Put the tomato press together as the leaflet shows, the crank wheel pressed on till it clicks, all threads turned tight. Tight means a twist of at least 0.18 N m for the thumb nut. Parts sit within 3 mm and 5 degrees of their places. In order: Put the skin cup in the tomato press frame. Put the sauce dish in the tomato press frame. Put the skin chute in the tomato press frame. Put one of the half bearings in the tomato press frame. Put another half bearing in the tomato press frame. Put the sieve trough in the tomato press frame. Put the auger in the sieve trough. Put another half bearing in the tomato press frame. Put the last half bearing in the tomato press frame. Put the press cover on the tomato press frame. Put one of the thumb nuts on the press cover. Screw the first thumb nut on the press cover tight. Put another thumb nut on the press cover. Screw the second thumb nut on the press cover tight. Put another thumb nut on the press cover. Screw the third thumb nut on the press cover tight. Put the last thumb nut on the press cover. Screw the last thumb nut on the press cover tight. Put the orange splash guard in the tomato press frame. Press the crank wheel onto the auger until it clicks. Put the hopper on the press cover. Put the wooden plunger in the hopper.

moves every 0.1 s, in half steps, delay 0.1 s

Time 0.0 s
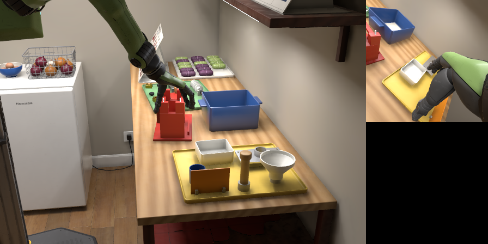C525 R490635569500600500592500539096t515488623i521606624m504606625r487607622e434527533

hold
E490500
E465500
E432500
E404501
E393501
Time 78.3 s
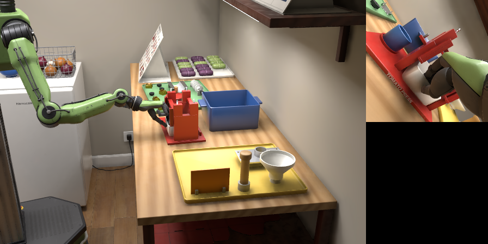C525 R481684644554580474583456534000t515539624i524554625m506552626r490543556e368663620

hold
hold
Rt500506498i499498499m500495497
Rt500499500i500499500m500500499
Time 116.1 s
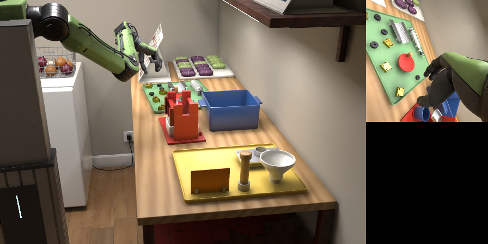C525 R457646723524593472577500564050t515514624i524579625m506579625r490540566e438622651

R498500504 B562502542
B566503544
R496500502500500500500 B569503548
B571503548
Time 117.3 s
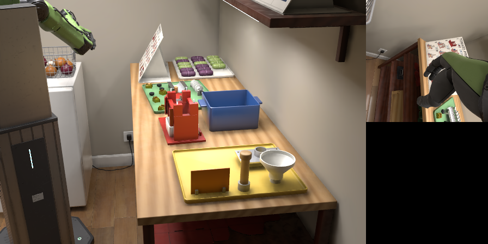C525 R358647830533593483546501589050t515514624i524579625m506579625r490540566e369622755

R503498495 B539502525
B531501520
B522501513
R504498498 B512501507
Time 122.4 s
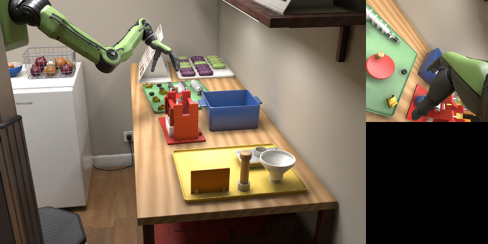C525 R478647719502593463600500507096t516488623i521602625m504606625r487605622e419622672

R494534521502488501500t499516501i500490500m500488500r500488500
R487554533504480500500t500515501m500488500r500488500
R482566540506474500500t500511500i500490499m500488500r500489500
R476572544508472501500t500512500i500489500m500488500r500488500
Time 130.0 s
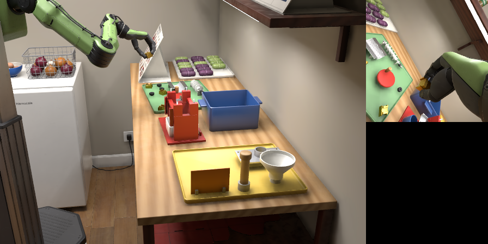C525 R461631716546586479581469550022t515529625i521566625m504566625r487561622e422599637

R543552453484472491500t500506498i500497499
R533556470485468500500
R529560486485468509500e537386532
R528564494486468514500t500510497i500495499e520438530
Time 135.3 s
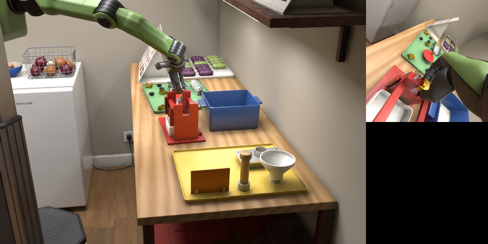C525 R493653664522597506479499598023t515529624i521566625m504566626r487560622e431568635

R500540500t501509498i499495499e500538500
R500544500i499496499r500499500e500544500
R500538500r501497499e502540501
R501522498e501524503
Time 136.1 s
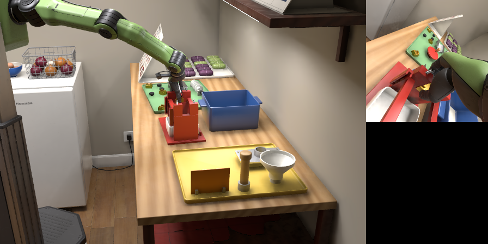C525 R494663664522597506479499598023t515528625i520566625m504566625r488562622e431578635

Rm500496499
Rt500504499i500498499m500498499r500499500
Rt500499500i500501500m500501500r500501500
Rt500498500i500502500m500502500r500502500
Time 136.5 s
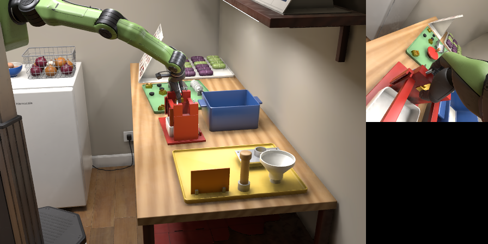C525 R494663664522597506479499598024t515528625i520566625m504566625r488562622e431578635

Rt500497500i500503500m500503500r500503500
Rt500496500i500504500m500504500r500504500
Rt500495500i500504500m500504500r500509500
hold
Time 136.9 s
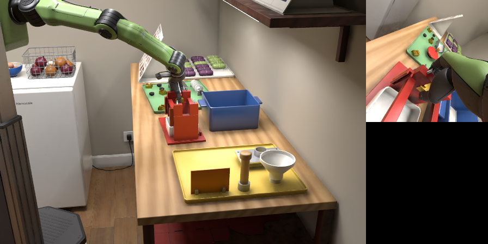C525 R494663664521597506479498598031t515524625i520570625m504570626r488566622e431578635

Rt500498500
Ri501500500
hold
R500488500499498502500
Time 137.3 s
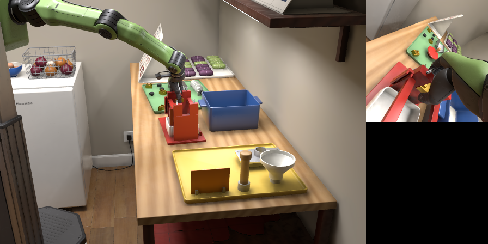C525 R494663664521597506479498598036t515521625i521572625m504572626r488573622e431578635

R500472500501496507500
R502452501503494510500t500501500
R503436499504492512500
R501444498502494512500
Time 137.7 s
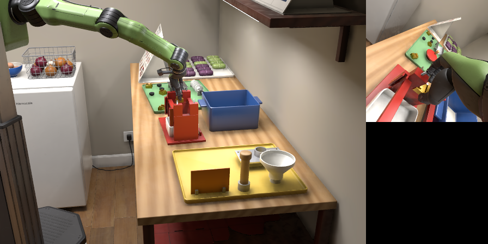C525 R494656664516598508476496597036t515521625i521572625m504572626r488573622e432576637

R500472500
R497494501
hold
hold
R500490500502498501500t500497500i500502500m500502500r500502499
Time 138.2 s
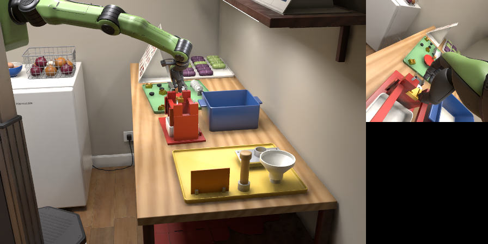C525 R494650664512599509474494597035t515522625i521572625m504572626r488573622e433575639

R500472500503498503500
R492460499503494510500m500502500r500502500
R477460499504490517500
R460468497506488522500
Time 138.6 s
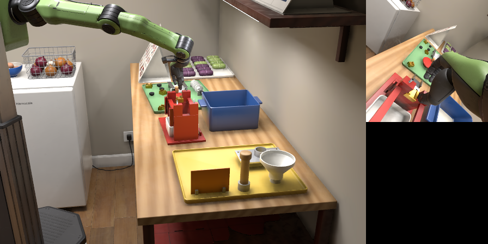C525 R492645664507599511472491596040t515519625i521574625m504574626r488575622e433574640

R450478495509486525500
R445482493508486527500
R443480492508484527500
R445478491508484527500
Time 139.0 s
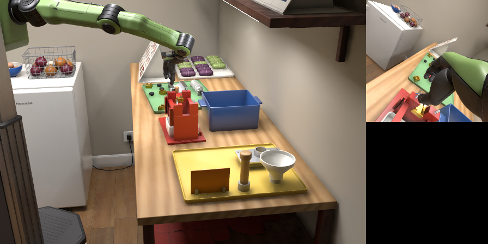C525 R482640663488598517465480592040t515519625i521574625m504574626r488575622e433574639

R449476488507486526500
R463482491505490519500
R480492496503494510500
R494498500
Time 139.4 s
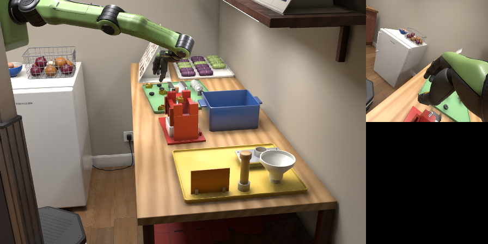C525 R472636661471594519461470587040t515519625i521574625m504574626r488575622e433575638

hold
hold
B505500498
B518500493
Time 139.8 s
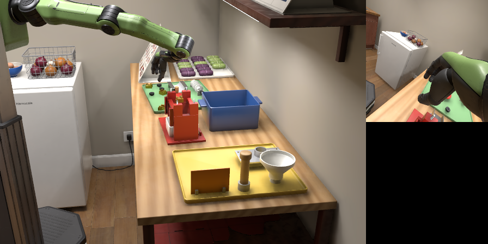C525 R472635661471594519461470587040t515519625i521574625m504574626r488575622e433575639

B534500486
B547499480
B553499478
B551499479
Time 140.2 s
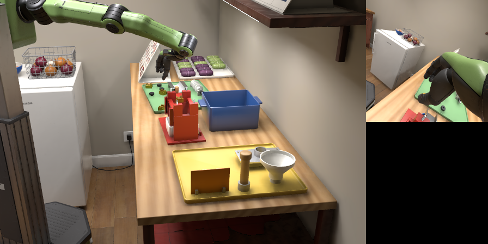C525 R479635670472594521465470589040t515519625i521574625m504574626r488575622e438575648

B543499483
B529500488
hold
hold
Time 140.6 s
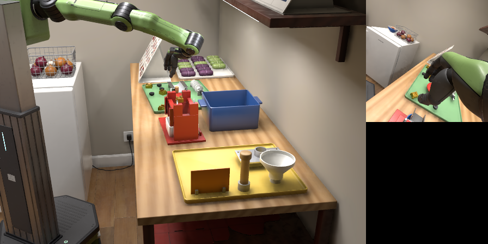C525 R485636676472594521468470590040t515519625i521574625m504574626r488575622e443575656

hold
hold
hold
hold
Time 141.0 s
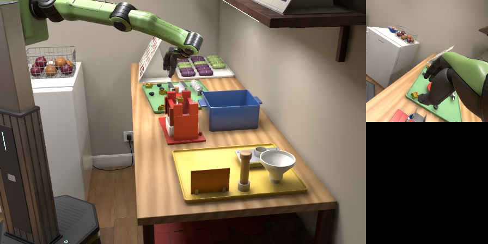C525 R484635675473594522468470590040t515519625i521574625m504574626r488575622e443575655

hold
hold
R498494499
R501468502501498502500
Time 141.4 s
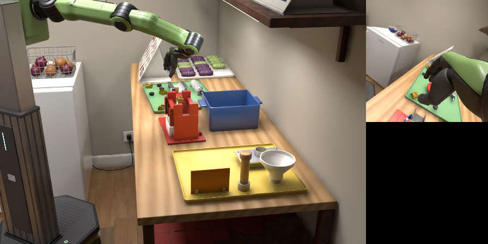C525 R484635675472594522468470590040t515519625i521574625m504574626r488575622e443575656

R508450509503500505500
R520486523502512499500
R532538539501524490500
R538568545500532485500
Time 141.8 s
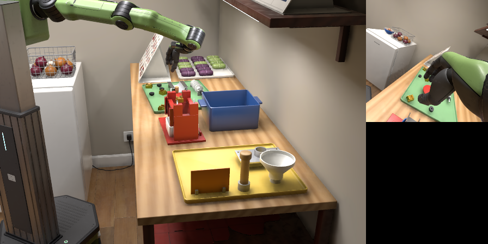C525 R489635681478594526477469592040t515519625i521574625m504574626r488575622e443574656

R542572546498534485500
R540570548498534485500
R539566550498534485500
R536562547498536485500
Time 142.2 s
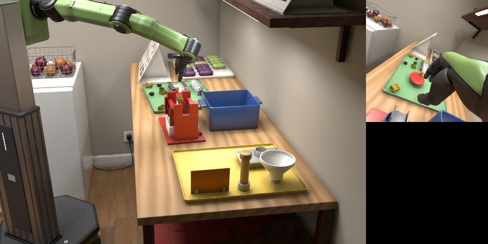C525 R496648690492596528495472596040t515519625i521574625m504574626r488575622e441578653

R536556547498536485500
R532552545500536485500
R530546545500536487500
R527542542500536487500
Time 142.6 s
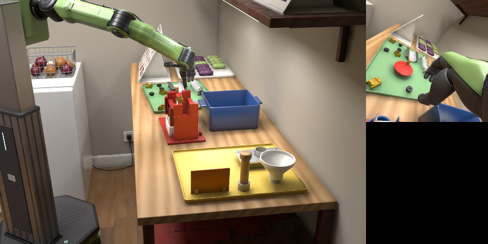C525 R504659699507596527516472595040t515519625i521574625m504574626r488575622e440582651

R525536541499536489500
R521532542499536489500
R517528539499536489500
R514524538500536492500
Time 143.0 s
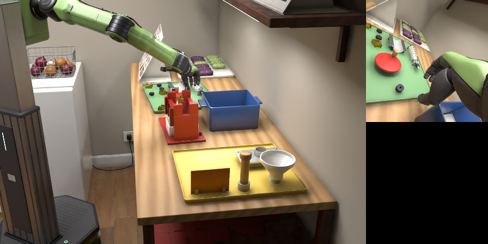C525 R509665707521595523538471588040t515519625i521574625m504574626r488575622e438586649

R510518535500536492500
R507512533500536492500
R503508530500536494500
R498504527502536494500
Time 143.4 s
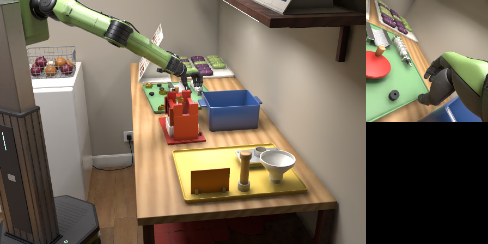C525 R511668714531594516558468575040t515519625i521574625m504574626r488575622e436591649

R495500524502536494500
R490496520499536496500
R484492518499536496500
R479490514501538496500
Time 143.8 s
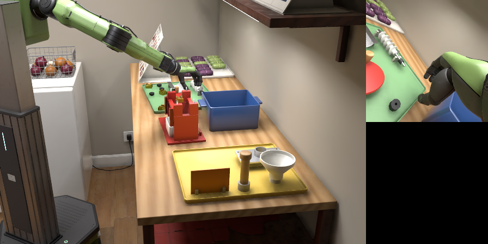C525 R509667718538592507576465554040t515519625i521574625m504574626r488575622e435595649

R478486512501538496500
R472482508501536498500
R467480505501536498500
R462476501501536498500
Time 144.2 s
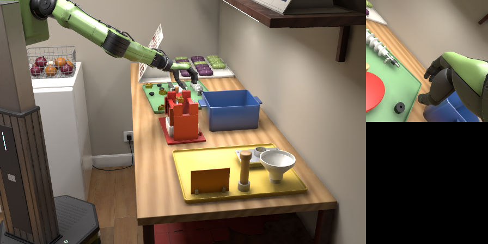C525 R503664720540592498586463535040t515519625i521574625m504574626r488575622e433601649

R455474497500536500500
R450470493500538500500
R447468490500538500500
R443466487499536502500
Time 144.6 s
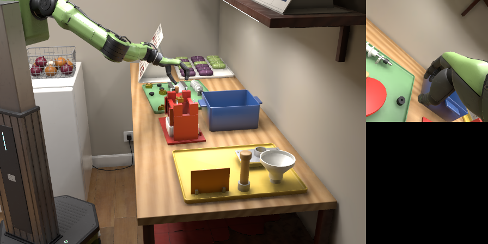C525 R493658718538592489592463510040t515519625i521574625m504574626r488575622e431606651

R440468484499536502500
R441472480499536504500
R449480476498536506500
R461498476497536510500
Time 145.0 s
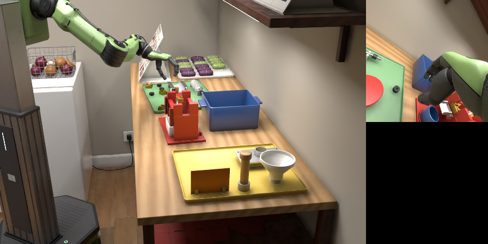C525 R480652713530593478592466483040t515519625i521574625m504574626r488575622e429612654

R474518477498534514500
R488546484496532520500
R499570489497528524500
R501586498498524527500
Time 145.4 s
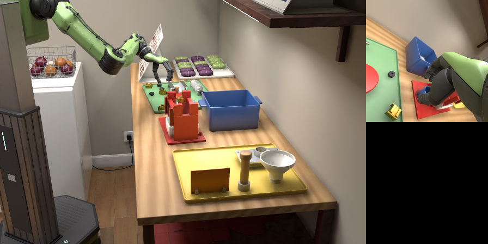C525 R477661710513595472591477465040t515519625i521574625m504574626r488575622e425623661

R497590503498520527500
R491582508499516525500
R486568510500512521500
R489538507500506513500
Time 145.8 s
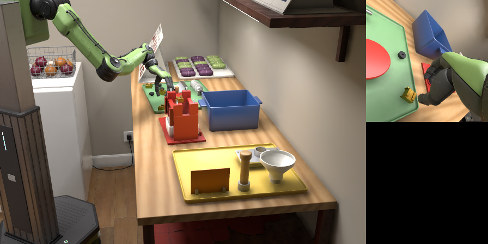C525 R474679712491595471588495453040t515519625i521574625m504574626r488575622e419632672

hold
R500500500500500500500
hold
R500502500
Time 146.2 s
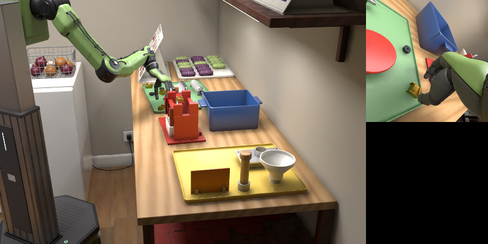C525 R474680712490595471588495453040t515519625i521574625m504574626r488575622e419633673

R499514496500502500500
R499530491501502502500
R498540493
R499542496503500503500
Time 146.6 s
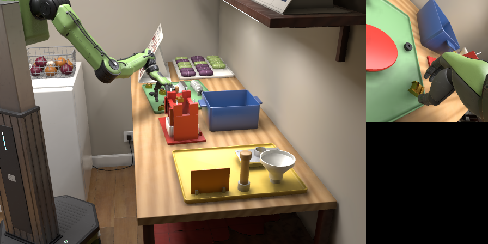C525 R474686711488595472588497452040t515519625i521574625m504574626r488575622e418634673

R501536498503500503500
R500528500
R500514500502500501500
R498506499
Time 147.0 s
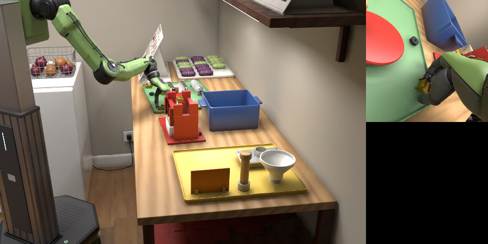C525 R474691711487596474588499452039t515519625i521574625m504573625r488575622e416635674

hold
Rm500502501
Rt500506500i500496500m500497501r500495500
Ri500495500m500496501
Rt500506500i500495500r500494500
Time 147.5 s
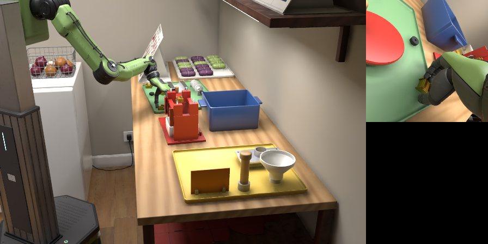C525 R474691710487596474588499452035t515522625i521572625m504571625r488573622e416635673

Rt500506500i500495500m500496501r500494500
Ri500495500m500496500
Rt501508498i500496499m500498500
Rt502519494i499491497m500496498r500496500
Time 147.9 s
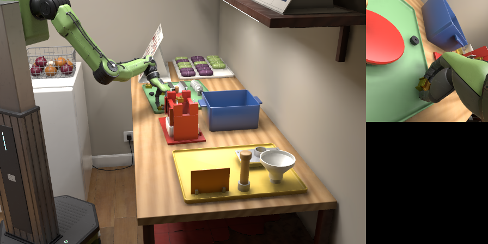C525 R474691710487596474588499452024t515527625i521566625m504566625r488566622e416635673

Rt503527489i499486495m500493497
R500498500t501518494i499490497m500495498
R499488502i500489497m500494498
R501474502499500498500t501517495i500488497
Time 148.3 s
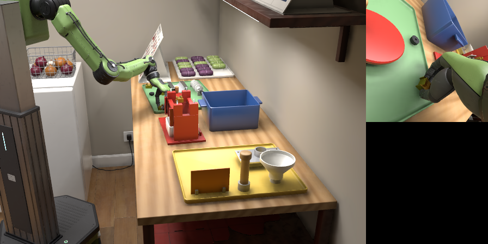C525 R474690710487596474588499452022t516530624i521567625m504567625r488562622e416635673

R501466502497500497500
R500462500497500497500t500517495i499489497
R506454500495502496500
R520446498493504496500t501518494i499488497
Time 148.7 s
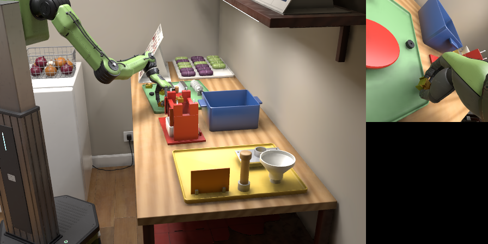C525 R474683710489595471587495452022t515530624i521567625m504567625r488562622e418633673

R546442493493510496500t501520493i500487496m500493497
R569444486493516496500t502522492i500486496m500492497
R582442477493520496500
R582438471495520494500t502521493i499487496
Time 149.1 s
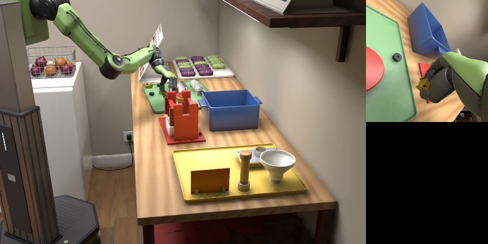C525 R487671707489594468582490443022t515530624i521567625m504566625r488562622e427627678

R577432467497522495500
R571428459497524497500
R565426453498526499500t501519494i500488497m501493498
R560424447500528500500t501518494
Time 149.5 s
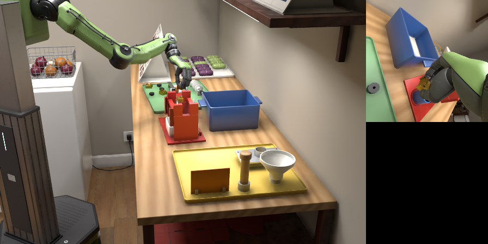C525 R502656699485594468571488430022t515530624i521567625m504566625r488562622e436616683

R553424443504530501500i500489497m501494498
R542426438505530504500t501516495
R532432437507528504500i500490497
R520442441507524504500t500515496
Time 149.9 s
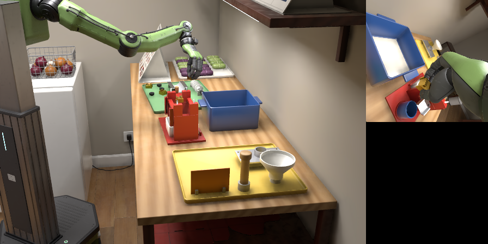C525 R511643689477594475556492418022t515530624i521567625m504567625r488562622e443603686

R509466465503514503500
R502488488
hold
hold
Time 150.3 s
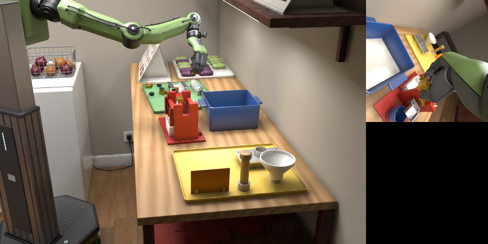C525 R513637682473594480549495413022t514529624i522566625m505567625r488562622e445599685

B500500496
B500500482
R501498498 B500500464
Rt502516495 B500500447
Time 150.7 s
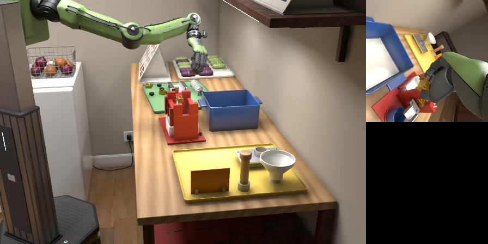C525 R512637677473594480546495411022t514529624i522566625m505567625r488562622e444599679

R500498494 B500500438
R499500496500502500500 B500500435
B500500440
Rt502517495i499490497 B500500452
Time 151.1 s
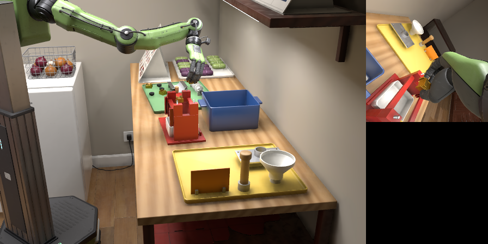C525 R506637641470594486529495404022t515529624i522566625m505567625r488562622e439599657

B501500469
R500498506 B501500487
R502498508500498500500
hold
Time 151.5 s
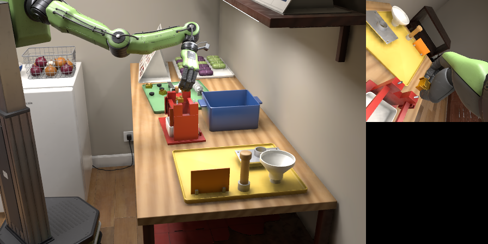C525 R501637628469594488522495403022t515529624i521566625m505567625r488562622e437599650

hold
hold
R498502500
R500522502496502496500
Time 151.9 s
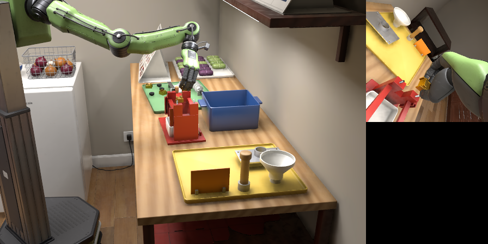C525 R502637628469594488522495403022t515529624i521566625m505567625r488562622e437599650

R500542504492504490500
R500550504490504488500
R498546502492504490500
R498528500496502494500
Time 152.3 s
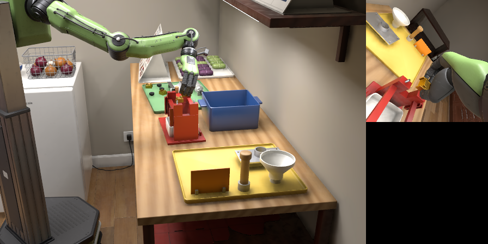C525 R502647629475595483519488403022t515529624i521566625m505567625r488562622e435605651

R498510500
hold
hold
hold
hold
